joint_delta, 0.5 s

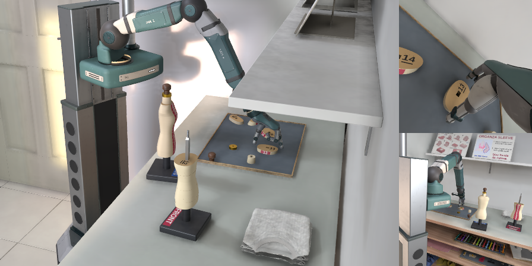R joints -26 62 90 -9 2, 622 290 36, -1 2 -100, 91 40 0, 64, tips 15 -7 124, 15 100 125, 7 43 74. Torso joints 730. Base. Camera 1542 -1178 861, -60 68 -42, 74 67 3

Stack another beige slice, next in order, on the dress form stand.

R500520487495503492t500507500i500494500m500500500 B500500500
